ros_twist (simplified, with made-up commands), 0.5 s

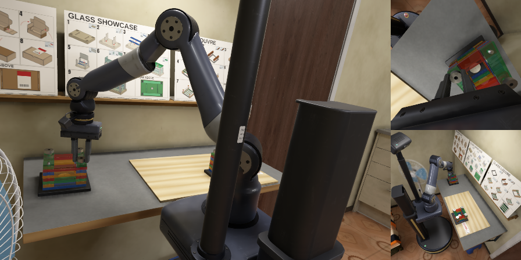R 418 339 110, 0 0 -100, 41 91 0, 26. Base. Camera -428 488 463, 80 -54 -26, -52 -84 14

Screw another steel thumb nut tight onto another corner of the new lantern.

twist: {linear: {x: 0.000, y: -0.001, z: -0.001}, angular: {x: 0.02, y: 0.01, z: -2.08}}
gripper: {position: 0.017}
cmd_vel: {linear: {x: 0.000, y: 0.000}, angular: {z: 0.000}}
